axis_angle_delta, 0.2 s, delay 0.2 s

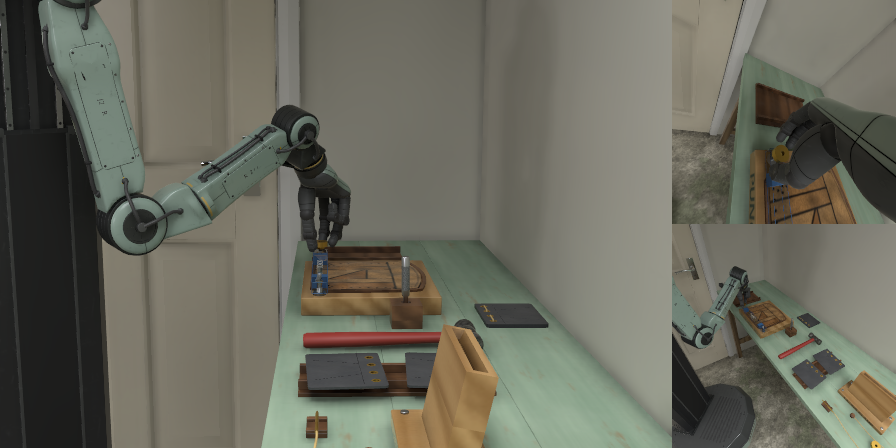R 133 489 899, 0 0 -100, -27 96 0, 39, tips 19 26 149, 31 85 150, 8 85 150, -13 50 72. Base. Camera 1331 -672 1210, -70 70 -16, 71 70 0

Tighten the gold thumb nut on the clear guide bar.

position: -0.7 0.5 0.0; rotation: 0.51 -0.41 -0.76 0.1; gripper: 4.1; thumb: 0.0 0.0 0.0; index: -0.1 0.1 0.0; middle: 0.0 0.1 0.0; ring: 0.0 -0.1 0.6
base: 0.0 0.0 0.0
